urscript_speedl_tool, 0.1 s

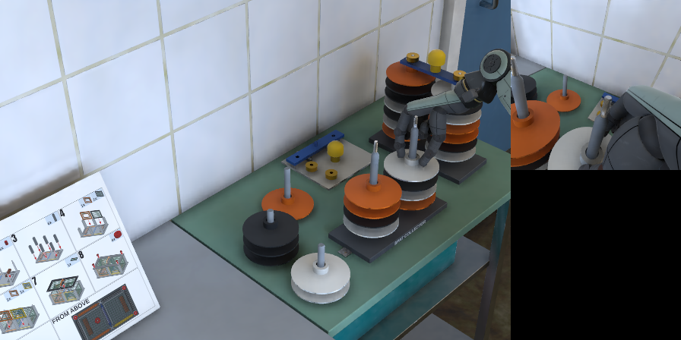R 312 1062 1502, -26 91 -31, -77 0 64, 21, tips 20 28 149, 21 82 150, 8 54 77, -14 51 68. Base. Camera 1213, -2 59 81, 100 3 0

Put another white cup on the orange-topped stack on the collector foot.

speedl(in_tool([0.000, 0.000, 0.000, 0.00, 0.00, 0.00]), a=5)
rq_move(195)
set_thumb([0.000, 0.000, 0.000])
set_index([0.000, 0.000, 0.000])
set_middle([0.000, 0.000, 0.000])
set_ring([0.000, -0.002, 0.025])
set_base([0.000, 0.000, 0.00])
